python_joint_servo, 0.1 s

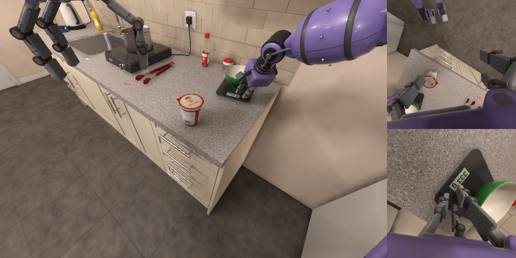R joints 133 76 -123 91 -87 43 -46, 728 -301 47, 42 -1 -91, 91 -1 42, 14. L joints 147 78 -86 112 123 -98 67, 471 129 300, 0 0 -100, 0 100 0, 128. Torso joints 416. Camera 186 -8 429, 67 -7 -74, -10 -100 0
right.servo_j([2.318, 1.321, -2.139, 1.588, -1.517, 0.749, -0.804])
right.gripper.move(0.014)
left.servo_j([2.564, 1.355, -1.494, 1.956, 2.146, -1.706, 1.171])
left.gripper.move(0.128)
torso.move(0.416)

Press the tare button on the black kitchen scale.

right.servo_j([2.309, 1.318, -2.139, 1.587, -1.525, 0.741, -0.798])
